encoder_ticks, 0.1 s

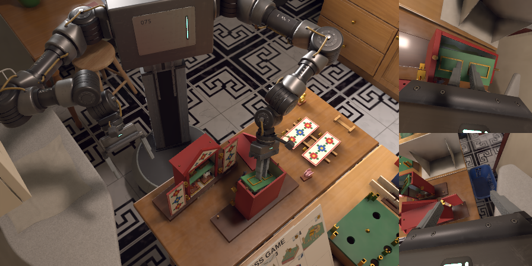R joints 86 45 -76 134 -81 -35 -28, 542 -205 341, 66 24 -71, 34 -94 0, 110. L joints 88 40 -107 105 -44 -28 -6, 618 206 203, 54 -23 -81, 34 -82 45, 19. Torso joints 822. Base. Camera 1151 -151 1314, -56 15 -82, 27 96 -1
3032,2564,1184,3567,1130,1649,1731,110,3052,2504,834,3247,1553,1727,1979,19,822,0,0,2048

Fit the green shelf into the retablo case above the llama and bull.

3032,2564,1184,3567,1130,1649,1730,110,3051,2505,834,3241,1556,1730,1974,12,822,0,0,2048
